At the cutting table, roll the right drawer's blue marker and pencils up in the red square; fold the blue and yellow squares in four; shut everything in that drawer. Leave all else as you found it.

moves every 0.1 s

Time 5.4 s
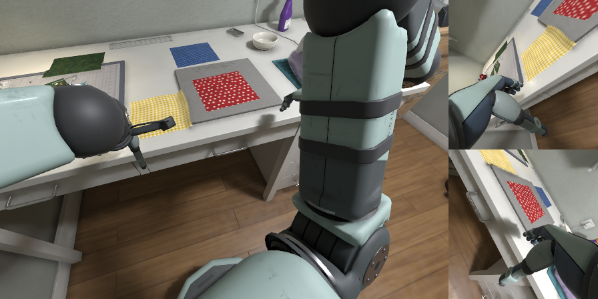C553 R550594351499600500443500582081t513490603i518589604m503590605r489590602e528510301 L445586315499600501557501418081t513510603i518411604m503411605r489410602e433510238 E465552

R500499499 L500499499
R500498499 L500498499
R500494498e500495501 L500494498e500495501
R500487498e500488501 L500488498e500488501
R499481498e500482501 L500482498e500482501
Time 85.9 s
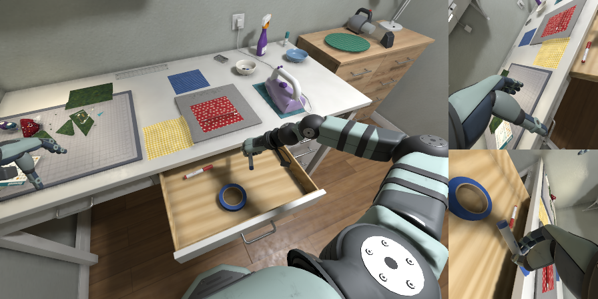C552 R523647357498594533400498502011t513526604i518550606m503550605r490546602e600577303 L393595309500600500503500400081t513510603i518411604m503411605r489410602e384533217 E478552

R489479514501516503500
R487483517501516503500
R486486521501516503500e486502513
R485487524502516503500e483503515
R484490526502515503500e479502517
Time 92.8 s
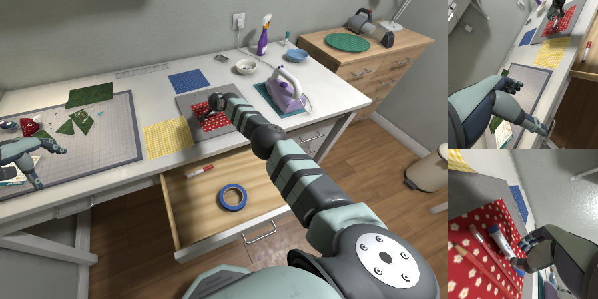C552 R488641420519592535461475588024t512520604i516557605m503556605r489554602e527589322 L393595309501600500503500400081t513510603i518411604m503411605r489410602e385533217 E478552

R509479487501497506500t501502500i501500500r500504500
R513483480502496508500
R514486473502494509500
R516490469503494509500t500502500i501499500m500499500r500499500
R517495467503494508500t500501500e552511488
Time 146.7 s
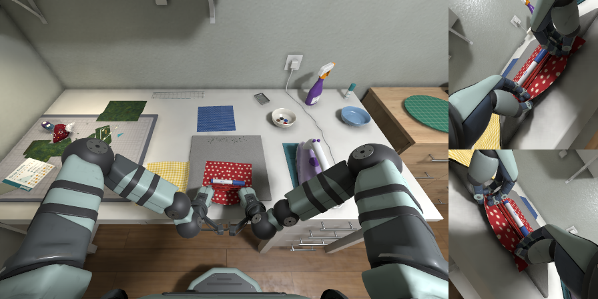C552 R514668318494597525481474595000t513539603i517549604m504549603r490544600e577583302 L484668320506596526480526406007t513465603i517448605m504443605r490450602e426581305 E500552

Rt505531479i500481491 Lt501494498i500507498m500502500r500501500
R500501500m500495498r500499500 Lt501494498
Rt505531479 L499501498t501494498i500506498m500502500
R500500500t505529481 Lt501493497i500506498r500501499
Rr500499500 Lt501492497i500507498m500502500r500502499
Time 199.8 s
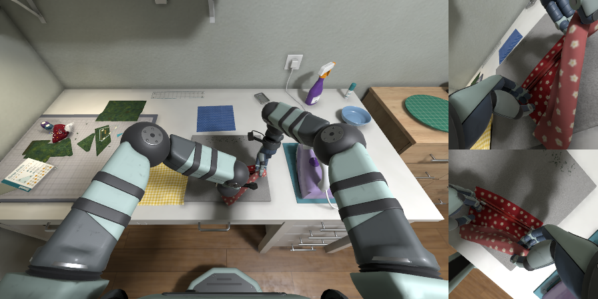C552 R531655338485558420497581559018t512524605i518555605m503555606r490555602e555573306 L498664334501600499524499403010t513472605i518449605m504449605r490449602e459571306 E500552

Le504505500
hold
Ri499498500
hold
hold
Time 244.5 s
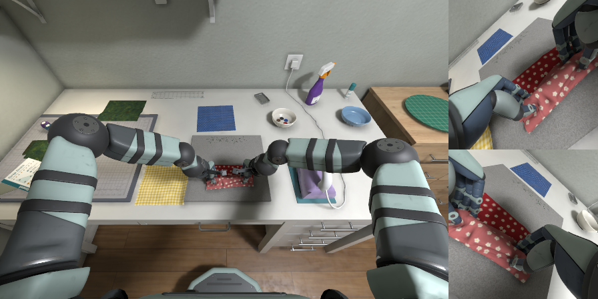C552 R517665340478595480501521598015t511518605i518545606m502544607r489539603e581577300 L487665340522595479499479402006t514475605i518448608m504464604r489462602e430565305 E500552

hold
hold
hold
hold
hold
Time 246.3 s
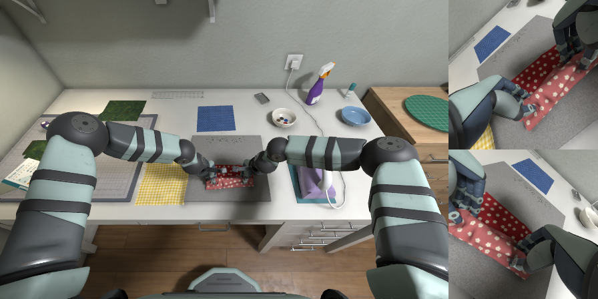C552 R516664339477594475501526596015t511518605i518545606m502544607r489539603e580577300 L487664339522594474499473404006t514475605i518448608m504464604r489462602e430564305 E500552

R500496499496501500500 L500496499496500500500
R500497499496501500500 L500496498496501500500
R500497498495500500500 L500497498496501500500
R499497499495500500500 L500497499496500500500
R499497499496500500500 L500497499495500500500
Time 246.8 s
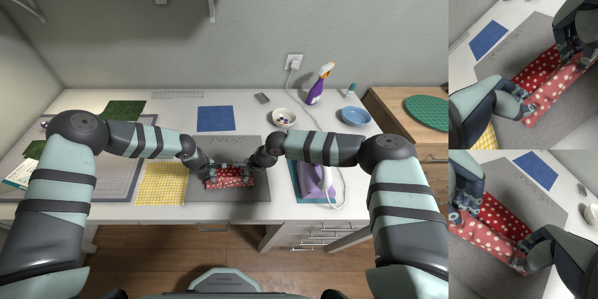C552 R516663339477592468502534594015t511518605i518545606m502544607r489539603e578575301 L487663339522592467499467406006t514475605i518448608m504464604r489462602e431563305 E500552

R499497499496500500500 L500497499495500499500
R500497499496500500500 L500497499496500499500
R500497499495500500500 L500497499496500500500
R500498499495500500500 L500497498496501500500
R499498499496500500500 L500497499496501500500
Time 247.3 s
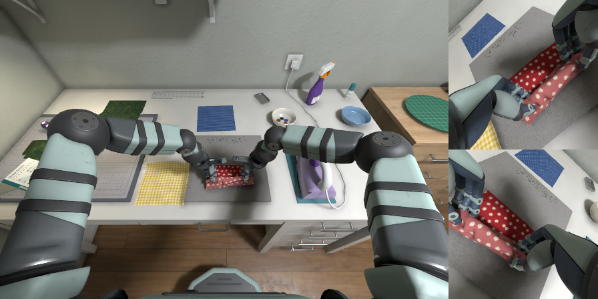C552 R517662339477589460502541591015t511518605i518545606m502544607r489539603e577574302 L487661338522589460498459409006t514475605i518448608m504464604r489462602e432563305 E500552

R499498499496500500500 L500497499496500500500
R499497499496500500500 L500497499496500500500
R500497499496500500500 L500497499496500500500
R500498499496500500500 L500498499496500500500
R500499498497500500500 L500499499497500500500
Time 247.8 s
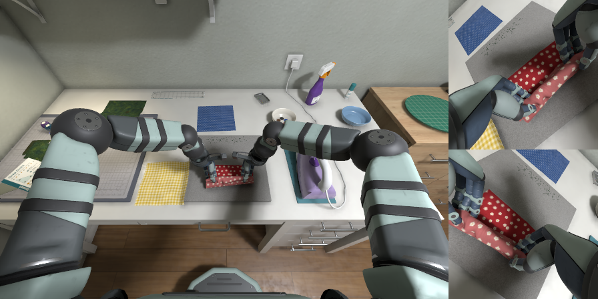C552 R516661339477585453502549587014t511518605i518545606m502544607r489539603e574574303 L487660338522585452499451413006t514475605i518448608m504464604r489462602e433562306 E500552

R499499498498500500500 L500499499498500500500
hold
hold
R500499499
hold
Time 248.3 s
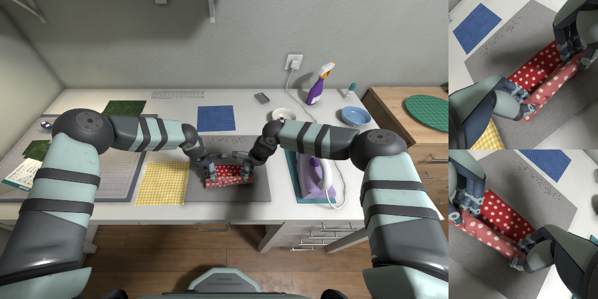C552 R516661339477585452501550587014t511518605i518545606m502544607r489539603e574574303 L487660338522584451499450413006t514475605i518448608m504464604r489462602e434563306 E500552

hold
hold
hold
hold
hold
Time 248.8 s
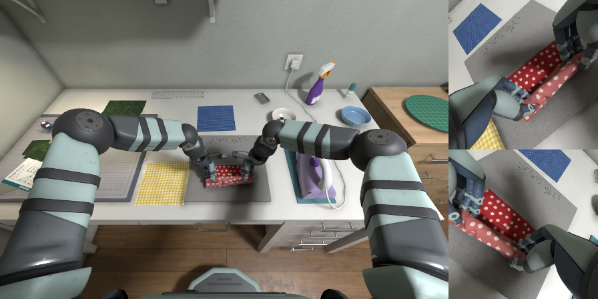C552 R516661339477585452502550587014t511518605i518545606m502544607r489539603e574574303 L487660338522585451499450413006t514475605i518448608m504464604r489462602e434563306 E500552

hold
hold
hold
hold
hold
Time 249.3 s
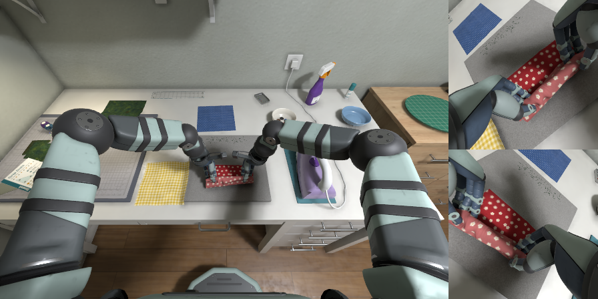C552 R516661339477585452502550587014t511518605i518545606m502544607r489539603e574574303 L487660338522584451499450413006t514475605i518448608m504464604r489462602e434563306 E500552

hold
hold
hold
hold
hold
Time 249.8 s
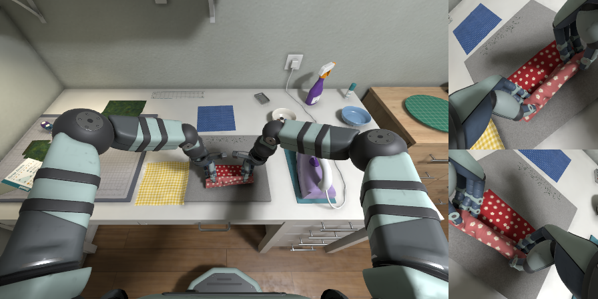C552 R516661339477585452502550587014t511518605i518545606m502544607r489539603e574574303 L487660338522585451499450413006t514475605i518448608m504464604r489462602e434563306 E500552

hold
hold
hold
hold
hold
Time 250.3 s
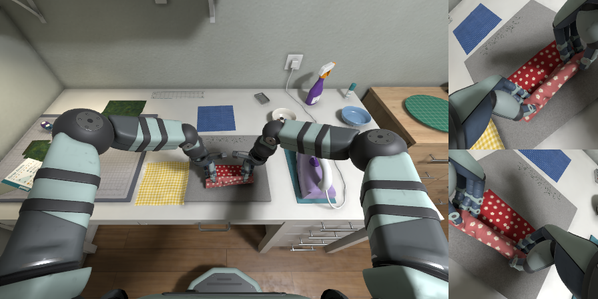C552 R516661339477585452502550587014t511518605i518545606m502544607r489539603e574574303 L487660338522585451499450413006t514475605i518448608m504464604r489462602e434563306 E500552

hold
hold
hold
hold
hold
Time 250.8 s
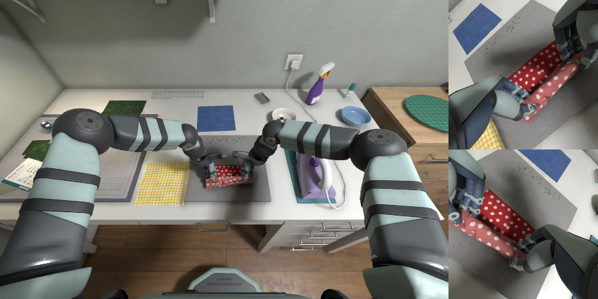C552 R516661339477585452502550587014t511518605i518545606m502544607r489539603e574574303 L487660338522585451499450413006t514475605i518448608m504464604r489462602e434563306 E500552

hold
hold
hold
hold
hold
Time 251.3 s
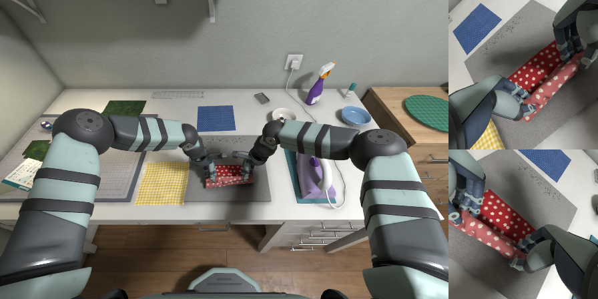C552 R516661339477585452502550587014t511518605i518545606m502544607r489539603e574574303 L487660338522585451499450413006t514475605i518448608m504464604r489462602e434563306 E500552

hold
hold
hold
hold
hold
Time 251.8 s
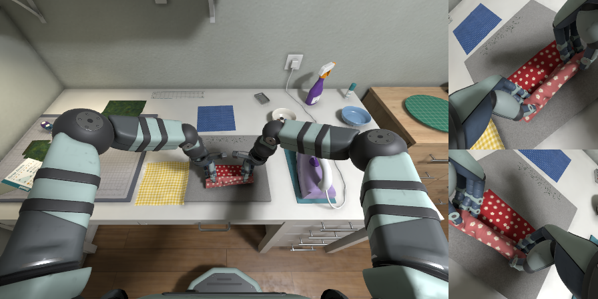C552 R516661339477585452502550587014t511518605i518545606m502544607r489539603e574574303 L487660338522585451499450413006t514475605i518448608m504464604r489462602e434563306 E500552

hold
hold
hold
hold
hold
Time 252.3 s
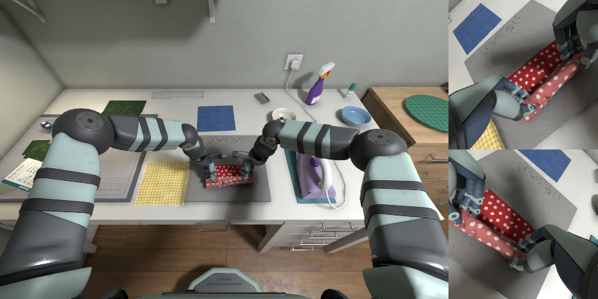C552 R516661339477585452502550587014t511518605i518545606m502544607r489539603e574574303 L487660338522585451499450413006t514475605i518448608m504464604r489462602e434563306 E500552

hold
hold
hold
hold
hold
hold
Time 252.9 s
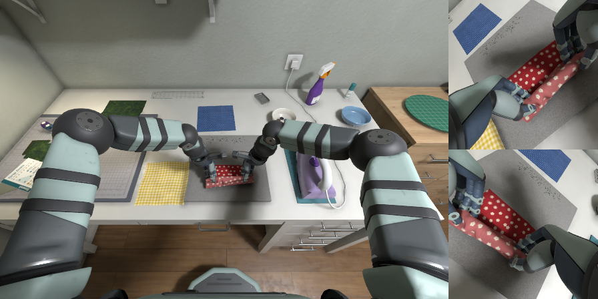C552 R516661339477585452502550587014t511518605i518545606m502544607r489539603e574574303 L487660338522585451499450413006t514475605i518448608m504464604r489462602e434563306 E500552

hold
hold
hold
hold
hold
hold
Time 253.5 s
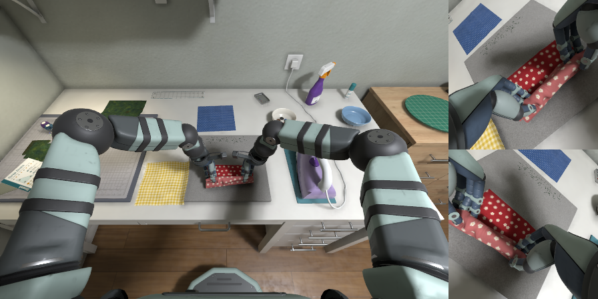C552 R516661339477585452502550587014t511518605i518545606m502544607r489539603e574574303 L487660338522585451499450413006t514475605i518448608m504464604r489462602e434563306 E500552

hold
hold
hold
hold
hold
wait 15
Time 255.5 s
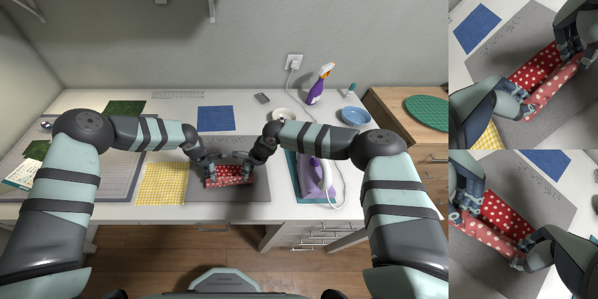C552 R516661339477585452502550587014t511518605i518545606m502544607r489539603e574574303 L487660338522585451499450413006t514475605i518448608m504464604r489462602e434563306 E500552

hold
hold
hold
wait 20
R499500499499500500500 L500499499499501500500
R499500499498500500500 L500499499498501500500
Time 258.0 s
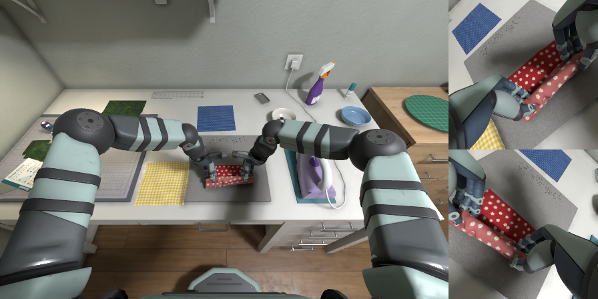C552 R516661339477584451501550586014t511518605i518545606m502544607r489539603e574574303 L487660338521584450498449414006t514475605i518448608m504464604r489462602e434563306 E500552

R500500499497500500500 L500500499497500500500
R500499499497500500500 L500500499497500500500
R500499499496500500500 L500499499496500500500
R499499499496500500500 L500499499496500500500
R499500499496500500500 L500500499496500500500
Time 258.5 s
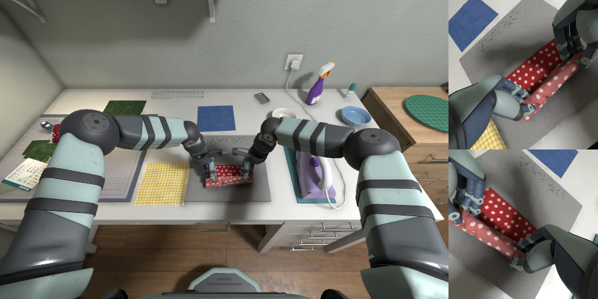C552 R516661339477581446501556583014t511518605i518545606m502544607r489539603e571574304 L487660338521581445499444417006t513475605i518448608m504464604r489462602e436563306 E500552

R499500498496500500500 L500500499496500499500
R500500499495500500500 L501500499496500499500
R500500499495500500500 L500499499496500500500
R499500499496500500500 L500499500495500500500
R499500498496500500500 L500500499495500500500
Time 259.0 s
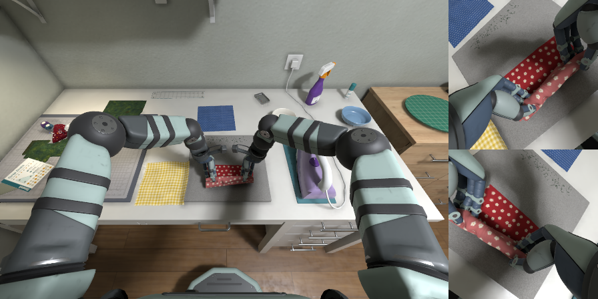C552 R516661338477576440501562578014t511518605i518545606m502544607r489539603e568574304 L487660338522576439499438422006t513475605i518448608m504464604r489462602e438565306 E500552

R500500499496500500500 L501500499496501500500
R500500499495500500500 L501500499496501500500
R499500499495500500500 L500500499496500500500
R499501499496500500500 L500500499496500500500
R499501498496500500500 L500499499496500500500
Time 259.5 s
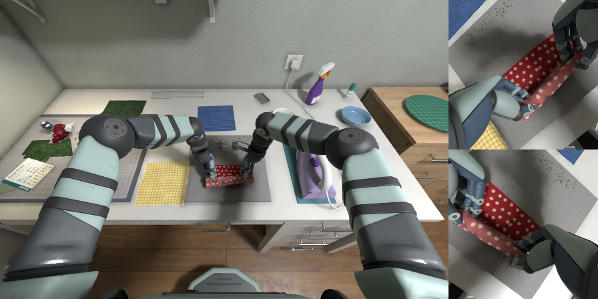C552 R517661339477571433501569572014t511518605i518545606m502544607r489539603e563575305 L487661338521570432499431428006t513475605i518448608m504464604r489462602e442567307 E500552

R499501498495500500500 L500500499495500500500
R500501499495500500500 L500500499495500500500
R500501499496500500500 L500500499496500500500
R500501498496500500500 L500500499496500500500
R499501498496501500500 L500501499496500500500
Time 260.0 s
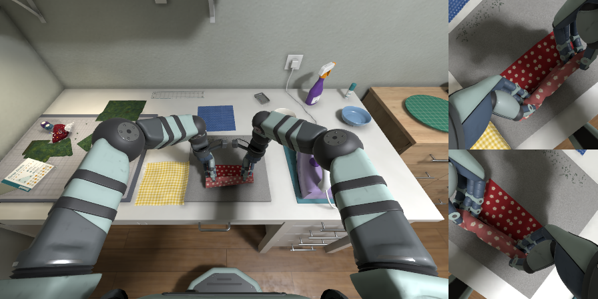C552 R517662338477565427501575566014t511518605i518545606m502544607r489539603e557577306 L487661338521564427499425434006t513475605i518448608m504464604r489462602e446569307 E500552

R500503500495501500500 L500503501496500500500
R499504502496500500500 L501504503496500499500
R499503504 L500504504
R499502504502500500500 L500502505501501500500
R499501504504500500500 L500501504504500500500
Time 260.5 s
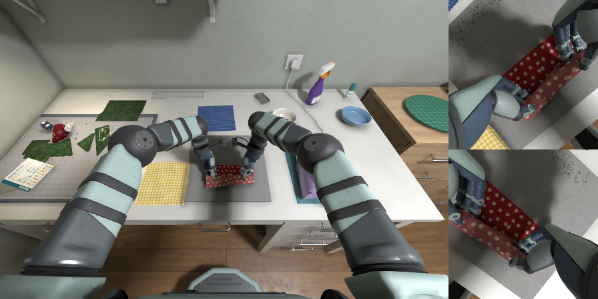C553 R517664341476563426502577564014t511518605i518545606m502544607r489539603e549580306 L487663341521562424499423436006t513475605i518449608m503464604r489462602e452574306 E500552

R500500503504500500500 L501500504505500500500
R500500502504500500500 L501499503505500500500
R500500502505500500500 L500499503505500500500
R500500501505500500500 L500500502505500499500
R500499500505500500500 L500500500505500499500
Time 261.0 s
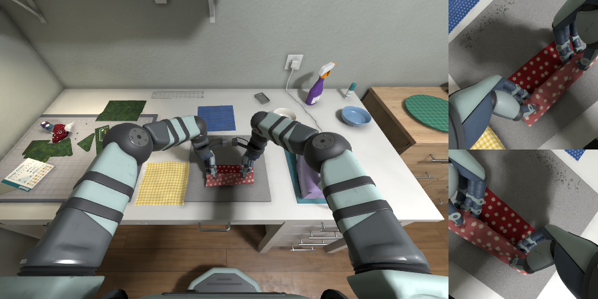C552 R516665344476568430501572569014t511518605i518545606m502544607r489539603e553579306 L487663343521568429499428431006t513475605i518449608m503464604r489462602e449573307 E500552

R500499499505500500500 L500499499505500500500
R500499499505500499500 L500499499505500500500
R500500499504500500500 L500499499504500500500
R500500499504500500500 L500499499504500500500
R500500499505500500500 L500499500505500500500
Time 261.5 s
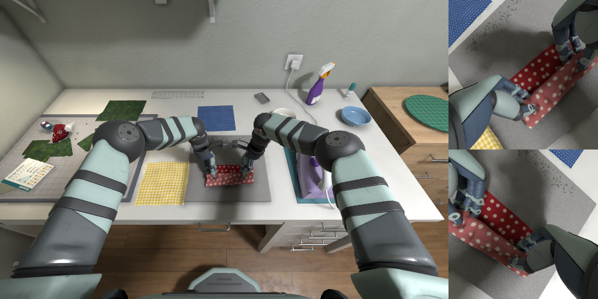C552 R516665344477573436501566575014t511518605i518545606m502544607r489539603e558578306 L487664344521573435499434425006t513475605i518449608m503464604r489462602e446571307 E500552

R500499500505500500500e507503498 L500499500505500499500
R500499499505500500500 L500499499505500499500
R500499498504500500500 L499500498504500500500
R500499499504500500500 L499500499504500500500
R500499500505500499500 L500499499505500500500
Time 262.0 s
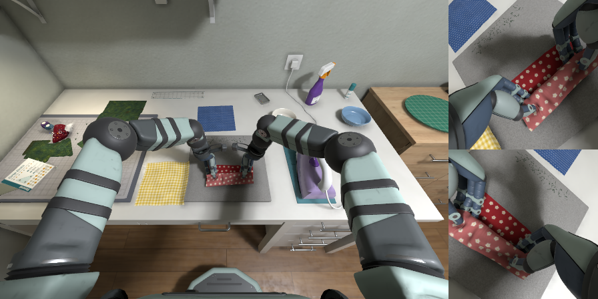C552 R516665345477578442501559580014t511518605i518545606m502544607r489539603e564578305 L487664345522578441499440420006t513475605i518449608m503464604r489462602e442569307 E500552

R500499499505500499500 L500499499505500500500
R500499499504500500500 L500499499505500499500
R500499499504500500500 L500499499505500499500
R500499499505500500500 L500499498504500500500
R500499499505500500500 L500499498504500500500e495502500
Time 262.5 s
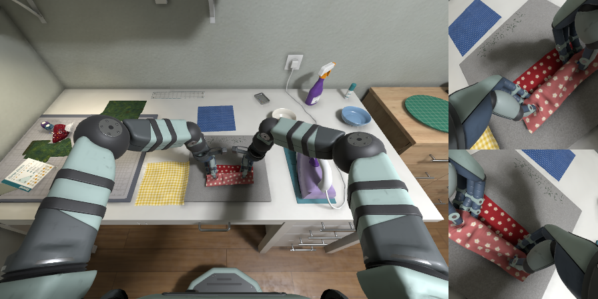C552 R517665345477583449501552585014t511518605i518545606m502544607r489539603e568577304 L487664345522583448499447415006t513475605i518449608m503464604r489462602e439567307 E500552

R500500498505500500500 L500499499505500500500
R499500498505500500500 L499500498505500500500
R500500498504500500500 L499500498504500500500
R500499499504500500500 L499500499504500500500
R500499499505500500500 L500499499505500500500
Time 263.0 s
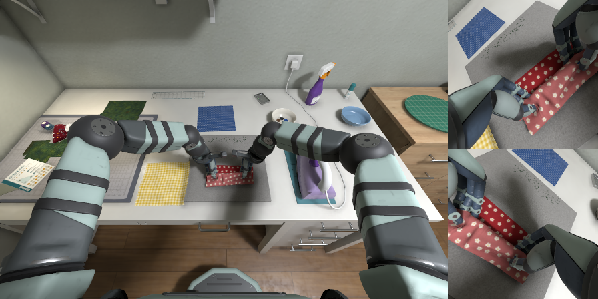C552 R516666346477587457501544590014t511518605i518545606m502544607r489539603e571577304 L487665345522587456499455410006t513475605i518449608m503464604r489462602e436567306 E500552

R500499499505500499500 L500499498505500500500
R500499498504500499500 L500499498505500500500
R500499498504500500500 L499500499504500499500
R500500498505500500500 L499500498504500499500
R500500499505500500500 L500500498505500500500
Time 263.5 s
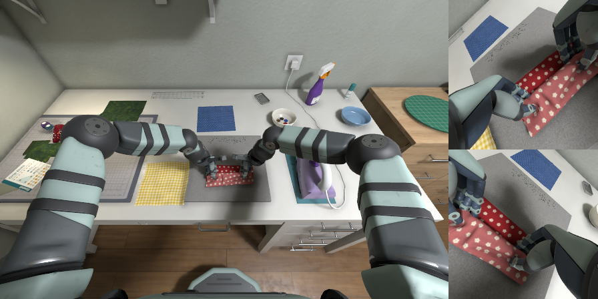C552 R516666345477591465502537593014t511518605i518545606m502544607r489539603e574577303 L487665345522590464499463407006t513475605i518449608m503464604r489462602e434567306 E500552

R500499499505500500500 L500499498505501500500
R500499498504500500500 L500499498505501500500
R500499498504500500500 L500499498504500500500
R500500498505500500500 L500499498504500500500
R500500499505500500500 L500500498505500500500
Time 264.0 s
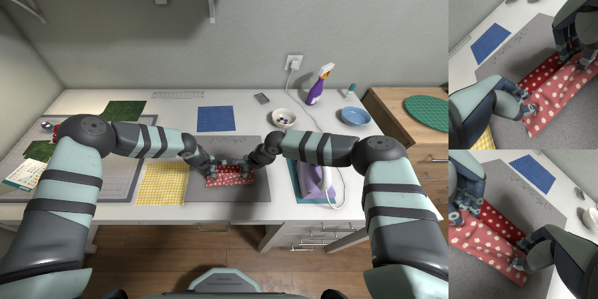C552 R516666345477593472501529596014t511518605i518545606m502544607r489539603e576577302 L487665345522593471498471404006t513475605i518449608m504464604r489462602e433566306 E500552

R500500498504500499500 L500500498505500500500
R500499498504500499500 L499500498504500499500
R500499499505500500500e504506498 L499499499504500499500
R500499499505500500500e505505498 L499500498505500500500
R500500498505500500500 L500500498505500500500
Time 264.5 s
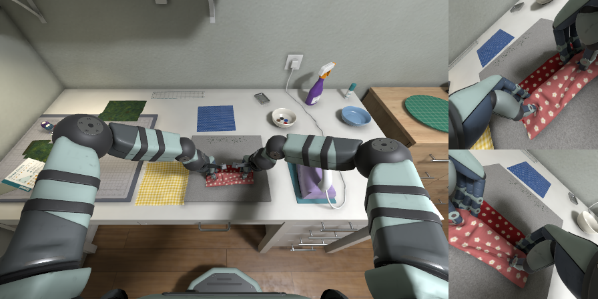C552 R516665346478595480502521598014t511518605i518545606m502544607r489539603e579578301 L487665345522595479499479402006t514475605i518449608m504464604r489462602e432566306 E500552

R500499498505500500500 L500499498505500500500
R500499498504500500500 L500499498504500500500
R500499499504500500500 L500500498504500500500
R500500499504500500500 L499500498504501500500
R500500498504500500500 L499500498504501500500
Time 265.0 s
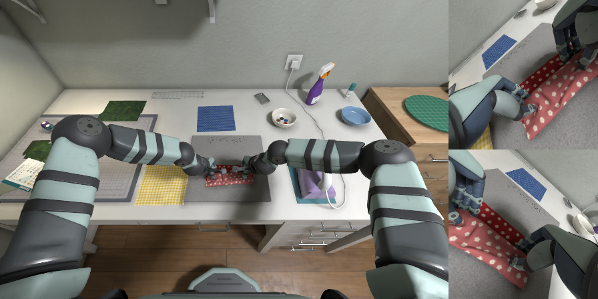C552 R516666345477597488502513599014t511518605i518545606m502544607r489539603e580579300 L487665345522597487498487401006t514475605i518449608m504464604r489462602e431566306 E500552

R500499498503500499500 L500499498503500500500
R500499499502500499500 L500499498502500500500
R500500499502500500500
L499500499501500500500
hold
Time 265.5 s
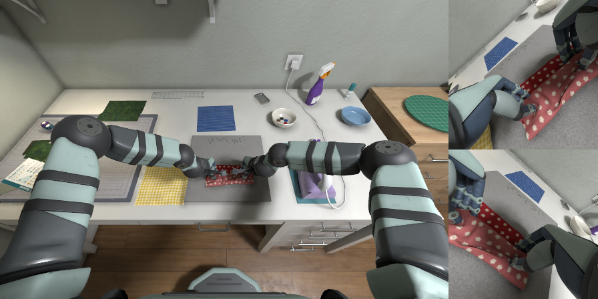C552 R516666345477597491502510599014t511518605i518545606m502544607r489539603e581579300 L487666345522597490498490401006t514475605i518449608m504464604r489462602e431566306 E500552

hold
L500499499
hold
L500499498
R500499497501500500500 L500499497501500500500
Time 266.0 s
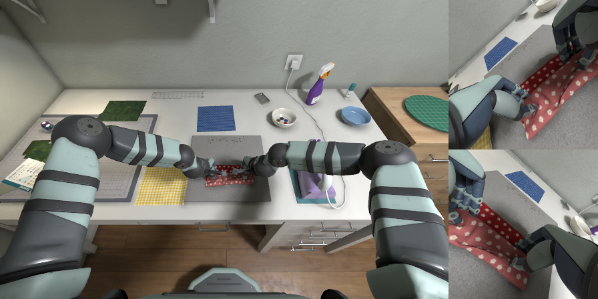C552 R516666345478597491502510599014t511518605i518545606m502544607r489539603e581579300 L487666345522597490499490401006t514475605i518449608m504464604r489462602e431566306 E500552

R500499495502499500500 L499499495502500500500
R500500494503499500500 L499499493503499500500
R500500494503499500500 L500499492503499500500
R500499493503499500500 L500499491503499500500
R500500493503499500500 L500500491503499500500
